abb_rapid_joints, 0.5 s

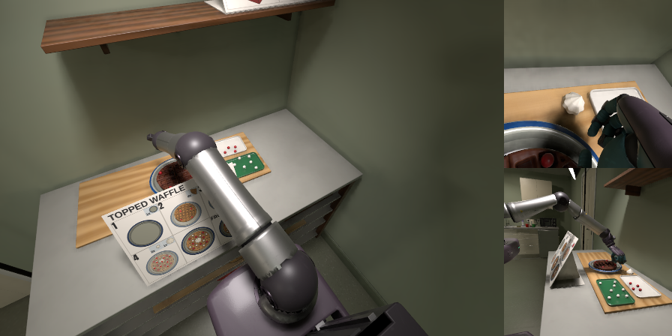R joints -10 73 3 47 -47 52 90, 771 46 66, 0 0 -100, 62 -79 0, 9, tips 18 30 106, 18 64 108, 7 44 74, -10 40 66, -22 39 59. Torso joints 746. Base. Camera 11 117 808, 56 -32 -76, -49 -87 0
MoveAbsJ [-10.2,72.6,2.5,46.8,-46.6,51.6,89.7], vmax, fine, tool0;
g_MoveTo 8.7;
Set_thumb [17.7,30.1,106.5];
Set_index [17.5,64.0,108.2];
Set_middle [6.5,43.6,74.4];
Set_ring [-10.1,40.3,66.1];
Set_little [-22.1,39.3,58.9];
Set_torso [746.3];
Set_base [0.0,0.0,0.0];

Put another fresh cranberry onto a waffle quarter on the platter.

MoveAbsJ [-1.3,72.9,-0.1,45.9,-43.2,56.4,95.0], vmax, fine, tool0;
g_MoveTo 9.2;
Set_thumb [17.8,29.3,106.8];
Set_index [17.7,63.7,107.5];
Set_middle [6.5,43.7,74.6];
Set_ring [-10.1,40.0,65.5];
Set_little [-21.0,39.4,59.7];
Set_base [0.0,0.2,0.0];
